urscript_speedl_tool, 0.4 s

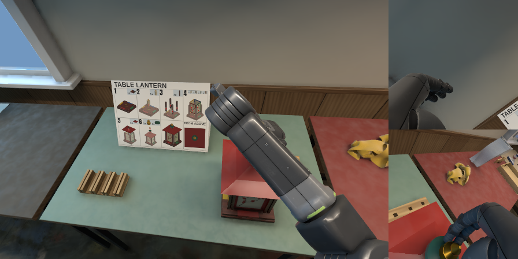R 144 457 320, 1 100 0, 95 -1 32, 20, tips 14 29 124, 24 64 126, 6 65 126, -10 43 56, -22 42 51. L -447 164 393, 11 87 49, -19 50 -85, 96, tips 15 12 123, 21 -106 124, 4 -106 125, -13 -107 122, -28 -104 102. Base. Camera 750, -5 75 66, 100 6 0

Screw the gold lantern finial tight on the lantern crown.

speedl(in_tool([-0.001, 0.001, 0.001, 0.01, 0.00, -1.37]), a=5) # right
rq_move(179) # right
set_thumb([0.001, -0.013, 0.001]) # right
set_index([0.001, 0.016, 0.001]) # right
set_middle([0.000, 0.015, -0.001]) # right
set_ring([0.000, -0.001, 0.004]) # right
set_little([-0.001, -0.001, 0.004]) # right
speedl(in_tool([0.000, 0.000, 0.000, 0.00, 0.00, 0.00]), a=5) # left
rq_move(0) # left
set_thumb([0.000, 0.000, 0.000]) # left
set_index([0.000, 0.000, 0.000]) # left
set_middle([0.000, 0.000, 0.000]) # left
set_ring([0.000, 0.000, 0.000]) # left
set_little([0.000, 0.000, 0.000]) # left
set_base([0.000, 0.000, 0.000])
